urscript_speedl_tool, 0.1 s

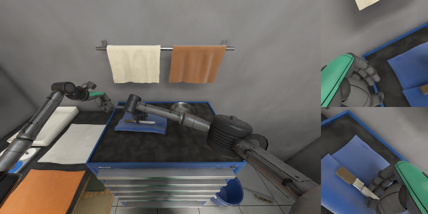R -127 439 442, 0 100 1, -3 -1 100, 9, tips 16 33 124, 21 58 125, 4 56 125, -12 54 122, -27 53 109. L -299 379 479, 31 95 -1, -6 1 -100, 20, tips 15 -29 124, 21 -65 125, 4 -65 125, -13 -65 122, -27 -67 109. Base. Head 0 36. Camera 580, 0 61 79, 100 0 0

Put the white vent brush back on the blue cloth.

speedl(in_tool([0.008, -0.005, -0.001, 0.00, 0.00, 0.00]), a=5) # right
rq_move(255) # right
set_thumb([0.000, 0.000, 0.000]) # right
set_index([0.000, 0.000, 0.000]) # right
set_middle([0.000, 0.000, 0.000]) # right
set_ring([0.000, 0.000, 0.000]) # right
set_little([0.000, 0.000, 0.000]) # right
speedl(in_tool([0.000, 0.000, 0.000, 0.00, 0.00, 0.00]), a=5) # left
rq_move(201) # left
set_thumb([0.000, 0.000, 0.000]) # left
set_index([0.000, 0.000, 0.000]) # left
set_middle([0.000, 0.000, 0.000]) # left
set_ring([0.000, 0.000, 0.000]) # left
set_little([0.000, 0.000, 0.000]) # left
set_base([0.000, 0.000, 0.00])
set_head([0.00, 0.00])
